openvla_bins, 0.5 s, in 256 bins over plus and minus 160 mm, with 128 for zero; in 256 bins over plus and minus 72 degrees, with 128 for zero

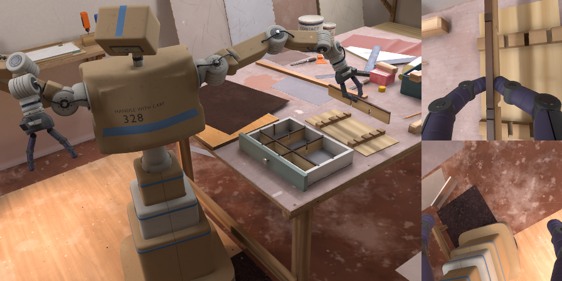R -487 61 1289, 30 94 14, -94 27 18, 126, tips 0 -74 146, 0 74 147. L 627 -180 1803, 50 85 17, -82 52 -23, 1, tips 0 9 145, 0 -9 146. Base. Camera 981, -8 -85 -52

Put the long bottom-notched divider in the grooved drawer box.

128 127 128 128 128 128 255 128 128 128 128 128 128 128 128 128 128 128 128 0 128 128 128 128 128 128 138 130 128
